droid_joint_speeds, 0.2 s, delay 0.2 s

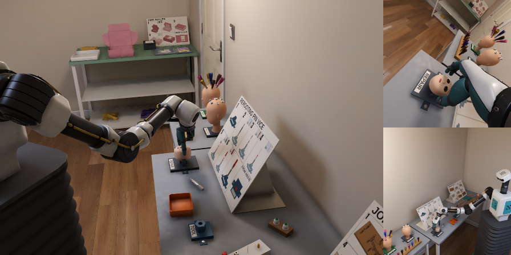R joints 41 8 60 30 -73 -41, 629 -241 86, -1 0 -100, 81 58 -1, 72, tips 15 3 124, 24 90 126, 6 91 125, -10 40 66, -22 39 60. Torso joints 414. Base. Camera -492 -878 778, 80 42 -42, 45 -89 -4

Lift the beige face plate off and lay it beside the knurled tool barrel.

[0.00, 0.00, -0.04, 0.01, 0.03, -0.02, 0.41, 0.000, 0.025, 0.001, 0.000, -0.019, 0.000, 0.001, -0.015, 0.000, 0.000, 0.000, 0.000, 0.000, 0.000, 0.000, 0.000, 0.000, 0.000, 0.00]
